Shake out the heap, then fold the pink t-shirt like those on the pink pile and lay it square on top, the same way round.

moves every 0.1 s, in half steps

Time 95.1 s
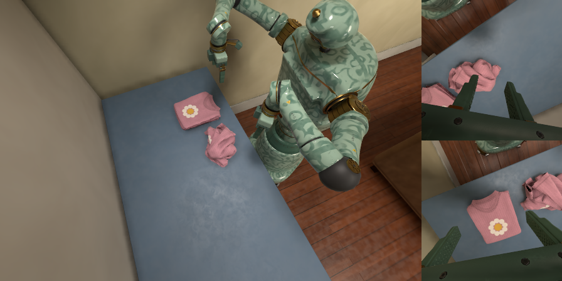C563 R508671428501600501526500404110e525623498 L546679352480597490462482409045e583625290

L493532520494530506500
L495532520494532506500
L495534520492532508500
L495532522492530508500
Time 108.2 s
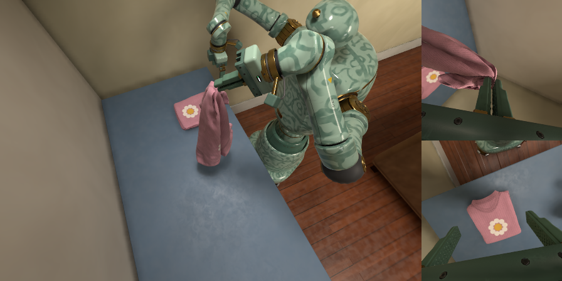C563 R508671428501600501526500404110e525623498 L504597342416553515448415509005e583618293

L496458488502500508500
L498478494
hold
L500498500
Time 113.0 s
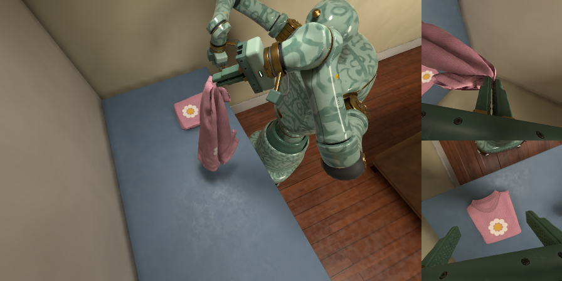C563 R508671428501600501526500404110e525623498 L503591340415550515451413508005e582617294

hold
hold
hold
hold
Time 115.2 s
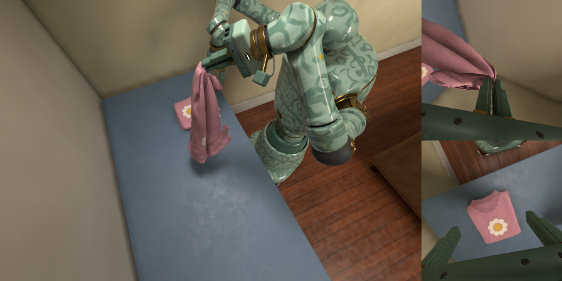C563 R508671427501600501527500404110e525623498 L496586350415550515451413508005e575611305

L467378523
L477432523
L493532530
L505610534
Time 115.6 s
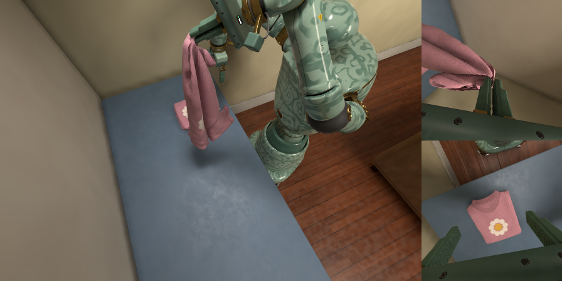C563 R508671428501600500526500404110e525623498 L491575356415550515450414509005e572603317

L507612534
L495526528
L479440523
L473400519
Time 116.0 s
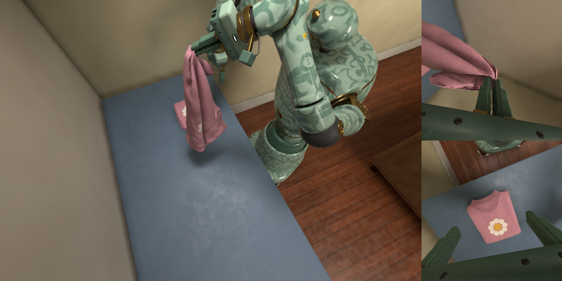C563 R508671428501600501526500404110e525623498 L489582362415550515451413508005e570607316

L471398515
L481454517
L497538528
L507600530e486554430
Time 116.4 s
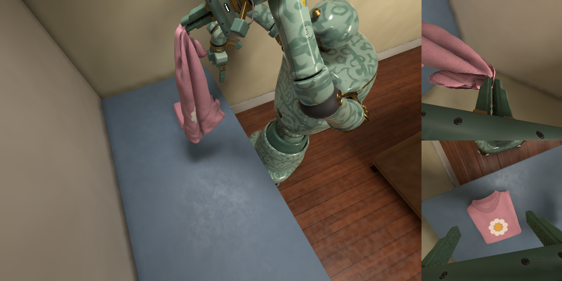C563 R508671428501600500526500404110e525623498 L486574367415550515450414509005e568602327

L509618530
L509584524
hold
L504504504
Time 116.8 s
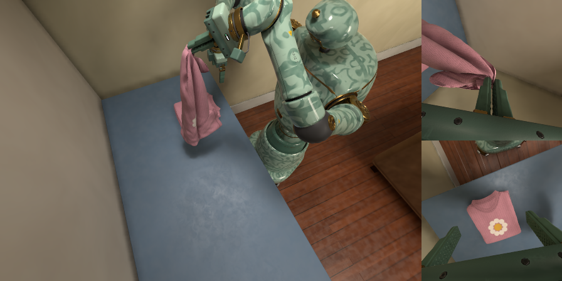C563 R508671428501600500526500404110e525623498 L487591371414550515451413508005e567610317

hold
hold
L502498500
hold
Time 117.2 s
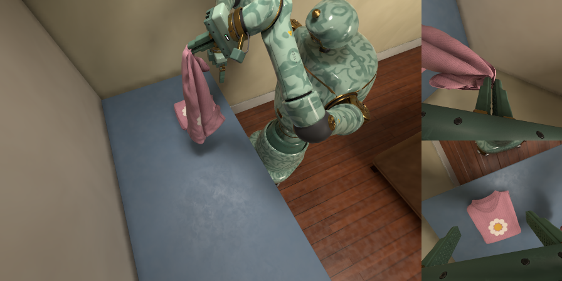C563 R508671428501600500526500404110e525623498 L487591371415550515451413508005e567610317

hold
hold
hold
hold
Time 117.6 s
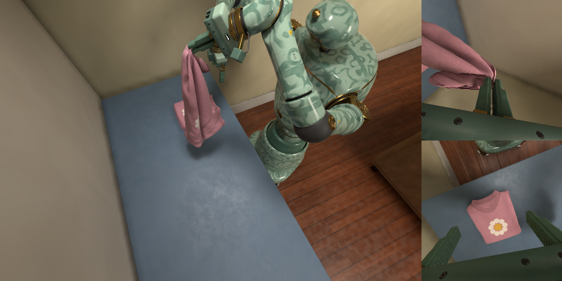C563 R508671428501600501526500404110e525623498 L487591371415550515451414508005e567610317

L502496500
hold
hold
hold
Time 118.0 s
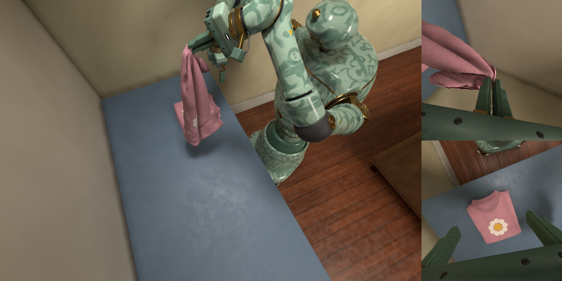C563 R508671428501600501526500404110e525623498 L487591371415550515451414508005e567610317

hold
hold
hold
hold
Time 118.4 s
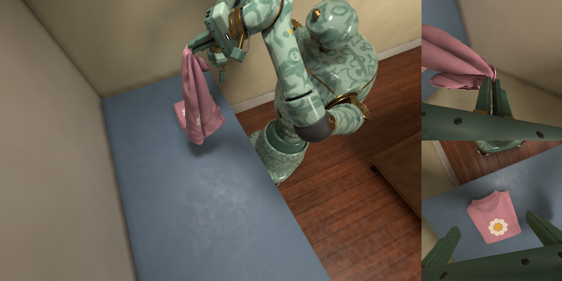C563 R508671428501600501526500404110e525623498 L487591371415550515451414508005e567610317

hold
hold
hold
hold
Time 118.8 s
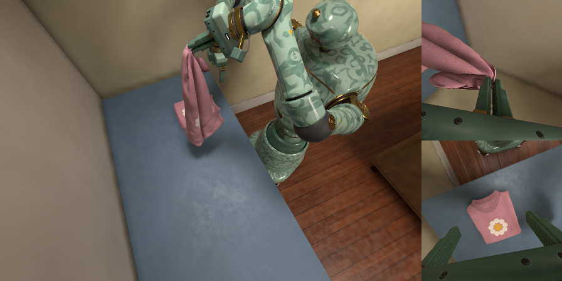C563 R508671428501600501526500404110e525623498 L487591371415550515451414508005e567610317

hold
hold
hold
hold
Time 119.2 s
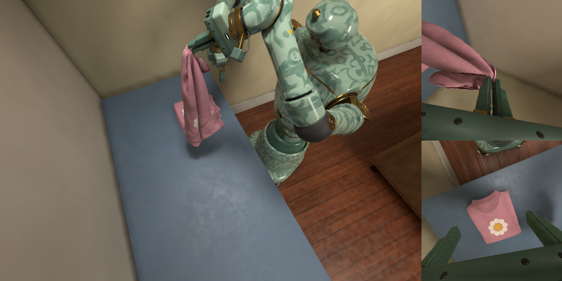C563 R508671428501600500526500404110e525623498 L487591371415550515451414508005e567610317

hold
hold
hold
hold
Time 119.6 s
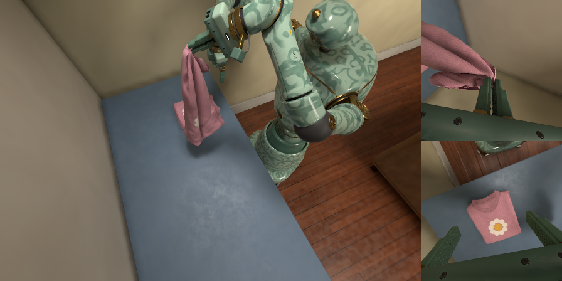C563 R508671428501600500526500404110e525623498 L487591371415550515451414508005e567610317

hold
hold
hold
hold
hold
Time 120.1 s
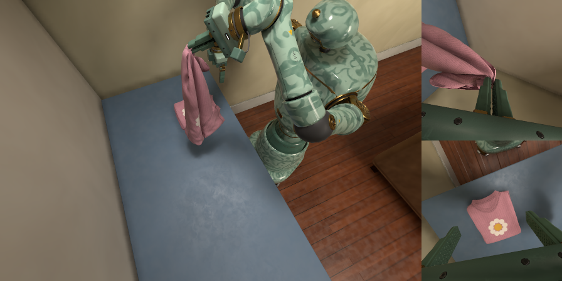C563 R508671428501600500526500404110e525623498 L487591371415550515451414508005e567610317

L508504500500494500500
L514508500500488500500
L520514499500482500500
L524520499500478498500
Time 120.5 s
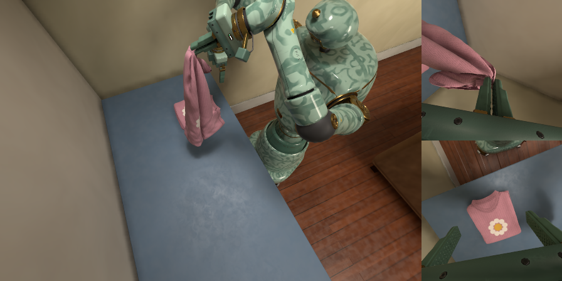C563 R508671428501600500526500404110e525623498 L489593371414550509450414505005e568609317

L528528497500472496500
L532532495500468496500
L532534491500468496500
L532536489500468496500
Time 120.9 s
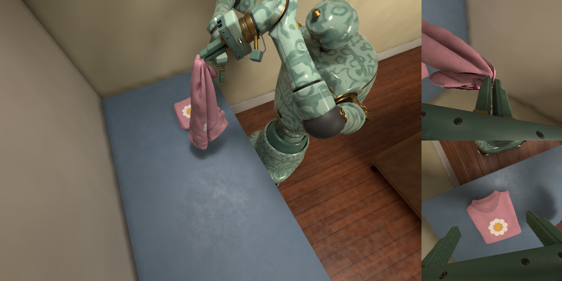C563 R508671428501600500526500404110e525623498 L495600370415552491448415494005e571604317

L530538487502468496500
L528540487502468496500
L527540485500468496500
L527542483500468496500
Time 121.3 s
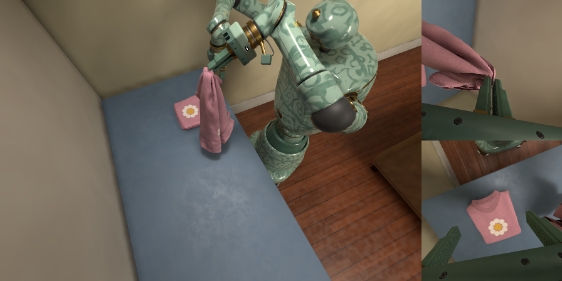C563 R508671428501600501526500404110e525623498 L501608367421554472449416481005e575599319

L525544481500468496500
L523544481500468496500
L519544479500474496500
L515548476500480496500
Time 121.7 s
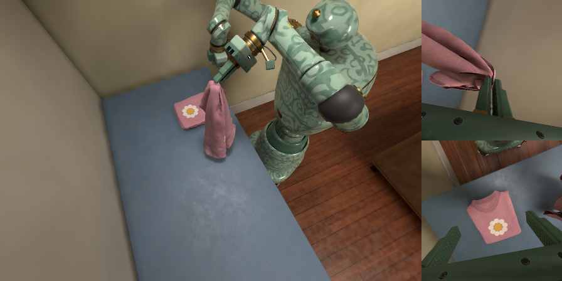C563 R508671428501600500526500404110e525623498 L505618363430556456453417470005e577595323

L513552474502488498500
L513556470
L515558466
L515560462
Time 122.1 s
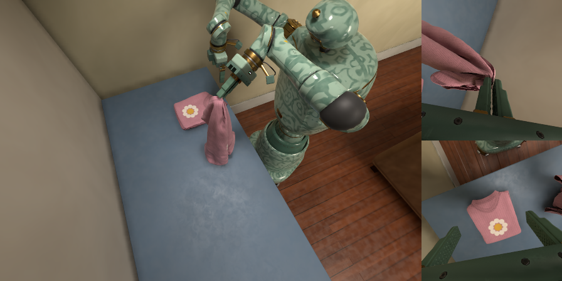C563 R508671428501600500526500404110e525623498 L507630356433557453454418467005e578597317

L515562458
L516564454
L516564452
L516564450e504544450
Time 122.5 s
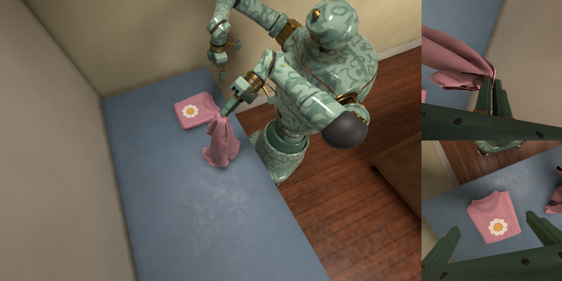C563 R508671428501600500526500404110e525623498 L510643347433557453454418467005e579604308

L518562451
L518558453
L518556453500498496500
L518554453502498494500
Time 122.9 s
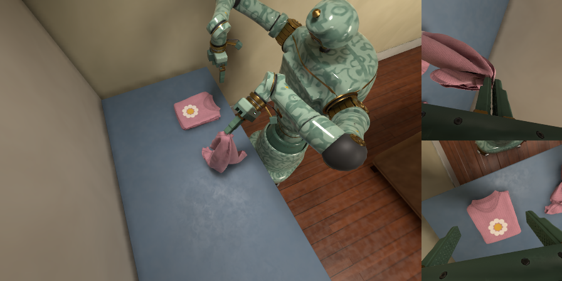C563 R508671428501600500526500404110e525623498 L514655337433558453453418467005e581613298

L518554453504498494500
L520554451504496494500
L522552451504496492500
L522552451504498492500
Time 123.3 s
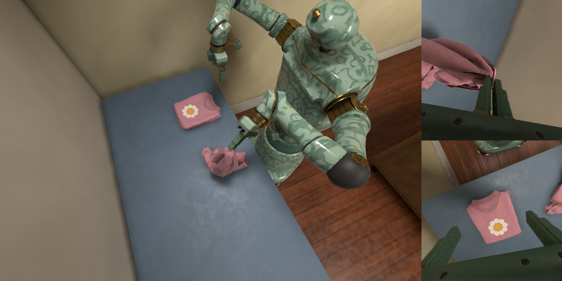C563 R508671428501600500526500404110e525623498 L517667326437562453450422463005e586622289

L520552449504498494500
L520550447504496494500
L522548447506496494500
L522548447504498494500
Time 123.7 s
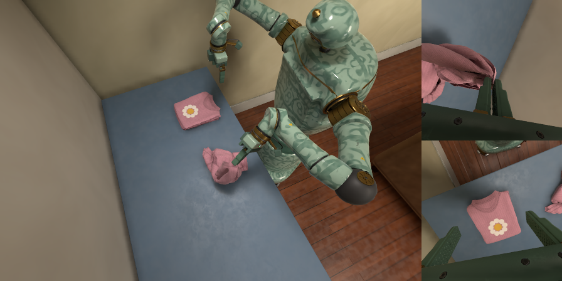C563 R508671428501600500526500404110e525623498 L521677316441566455447425459005e595631281

L522548445504498494500
L522548443504498494500
L524546445504498494500
L524546445504496494500
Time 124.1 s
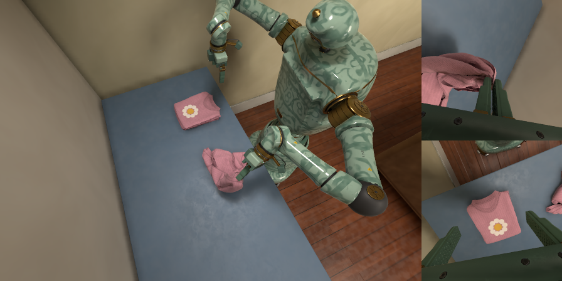C563 R508671428501600500526500404110e525623498 L525688304444570456445429457005e606640276

L524544443504496494500
L524544443504498494500
L524542443504498494500
L524542443504496494500
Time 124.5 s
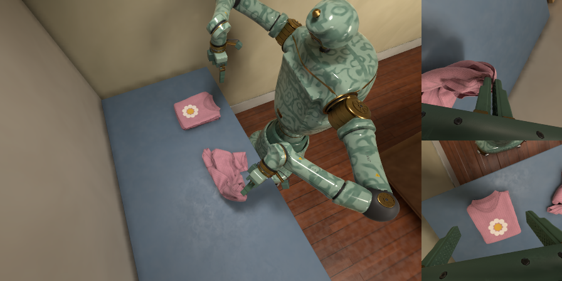C563 R508671428501600500526500404110e525623498 L530697292448574457443433453005e617646273

L524542443506496494500
L524540443506498494500
L524538443506498492500
L526538443506496492500
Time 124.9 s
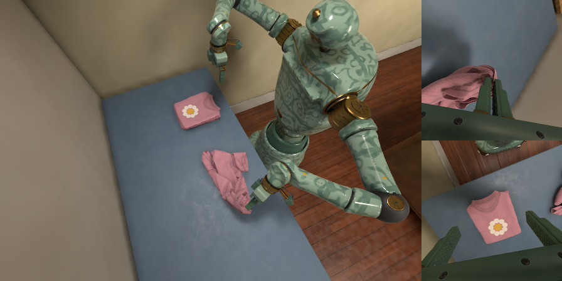C563 R508671428501600500526500404110e525623498 L535706280453578459441438449005e626650273

L526538443508496492500
L528538443508496492500
L528536441508496492500
L528536441506496492500
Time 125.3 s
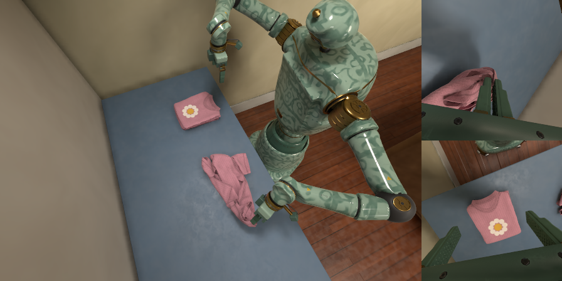C563 R508671428501600500526500404110e525623498 L540714268458583463439444444005e632652273

L528534441506496490500
L528534441506496490500
L528532439508496492500
L530532439508496492500
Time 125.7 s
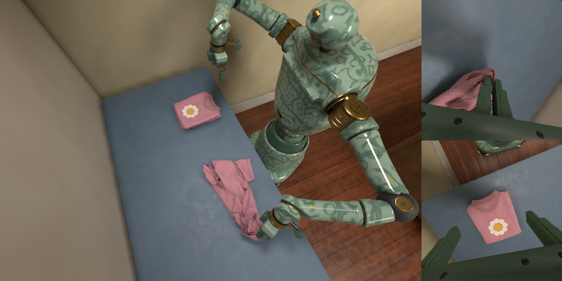C563 R508671428501600500526500404110e525623498 L545722255465587466437451440005e635653274

L528528445506496492500
L524524451506498494500
L519518461504498496500
L515512470502498496500
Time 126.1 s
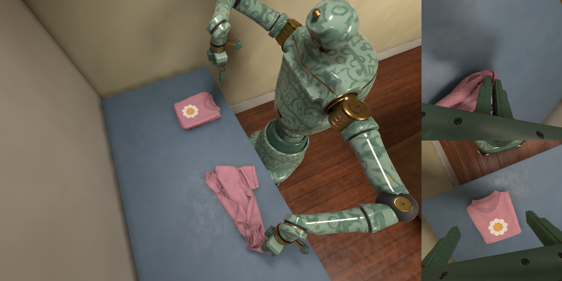C563 R508671428501600500526500404110e525623498 L550727244469590470436456436005e635653274

L508506486
hold
hold
hold
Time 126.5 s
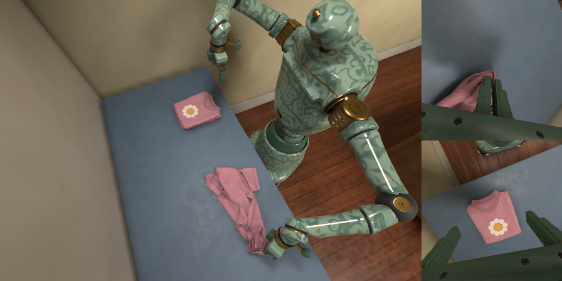C563 R508671428501600500526500404110e525623498 L551728242470590470436457436005e634653274

hold
hold
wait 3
L500500500500500500540
L500500500500500500540
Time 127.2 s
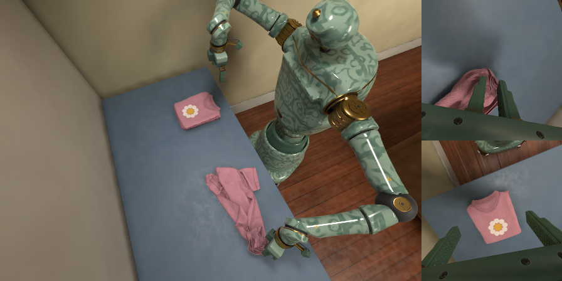C563 R508671428501600501526500404110e525623498 L551728242470590470436457436034e634653274

L502500500500500500531
hold
L502496500
L502482504
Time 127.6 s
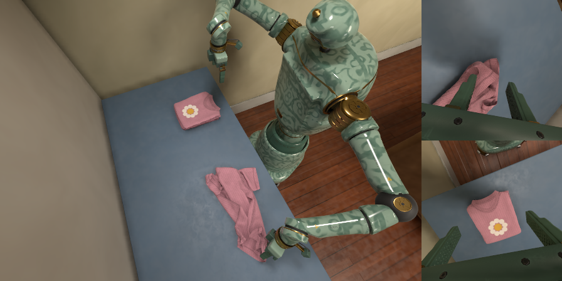C563 R508671428501600501526500404110e525623498 L551727242470590470436457436050e635653274

L504466506
L504454510502504498500
L504448514502508496500
L499448518504518492500
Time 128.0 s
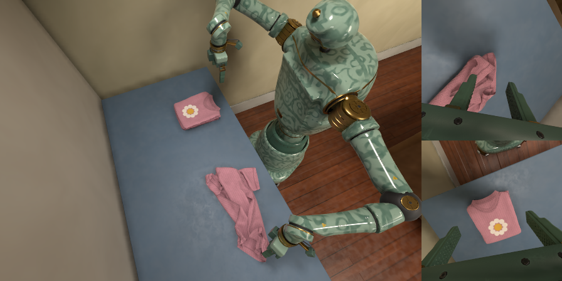C563 R508671428501600501526500404110e525623498 L552718245471591472433459438050e638652274

L497452522506526486500
L495454524507530484500
L495458526507532484500
L493462528507532484500
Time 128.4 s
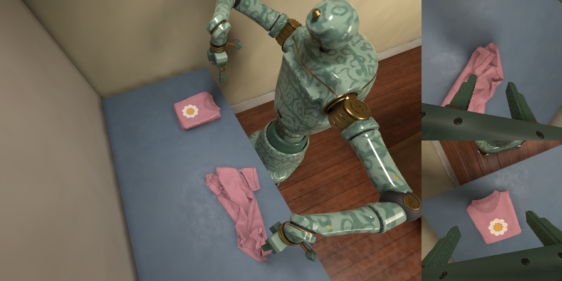C563 R508671428501600501526500404110e525623498 L551709250475595482417469453050e636651274

L493464528507532484500
L493466530507532482500
Re502500500 L493468532505532484500e470482497
L491472532505532484500
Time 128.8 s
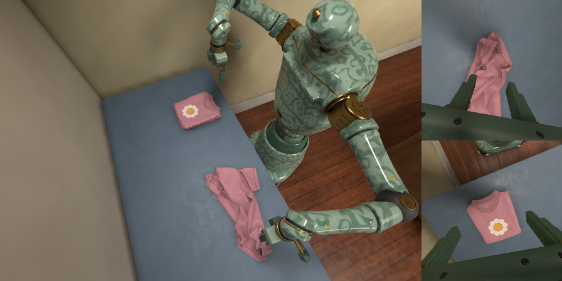C563 R508671428501600501526500404110e525623498 L549702256483598490405481473050e631649273

L489474534507530484500
L487482536507530484500
L485484536507532484500
L487488534507530484500
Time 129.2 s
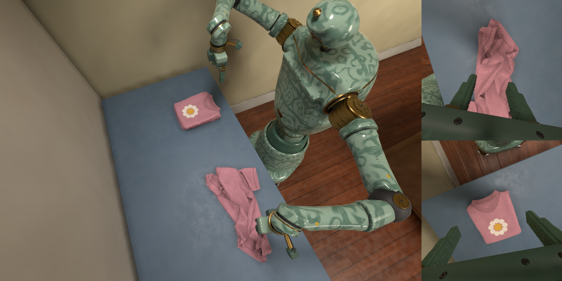C563 R508671428501600501526500404110e525623498 L547698263493600497400493495050e624646273

L487490532504526486500
L489494526504520490500
L491498520502514492500
L496500510502506496500
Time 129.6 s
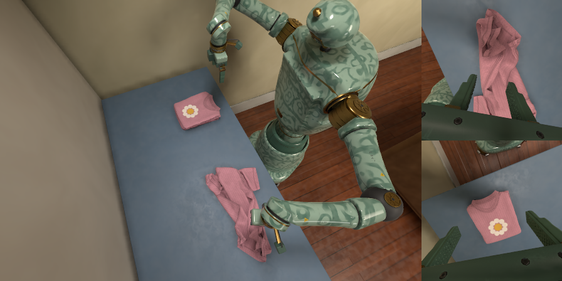C563 R508671428501600501526500404110e525623498 L544697268500600500400500508050e617644274

L500500504
hold
hold
B500503502
B500513508
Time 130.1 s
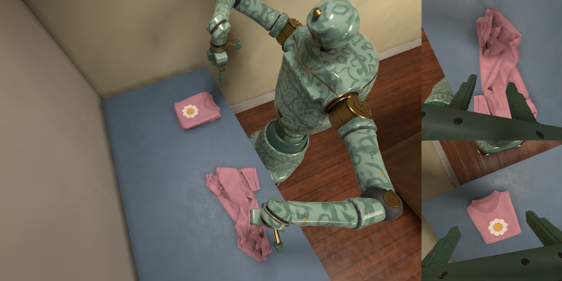C563 R508671428501600500527500404110e525623497 L545697268500600500400500508050e617644273

B500526516
B500537523
B500544527
B500546528
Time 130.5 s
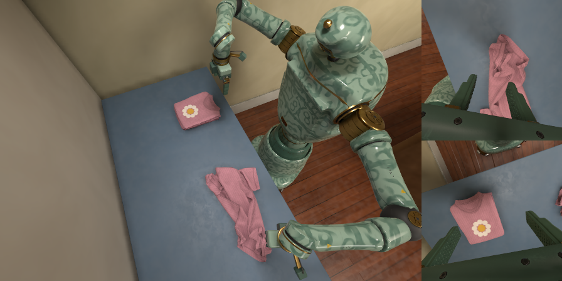C563 R512671406501600501532500405110e524623478 L557698249500600500400500502050e629644259

B500544527
B500537523
B500526516
hold
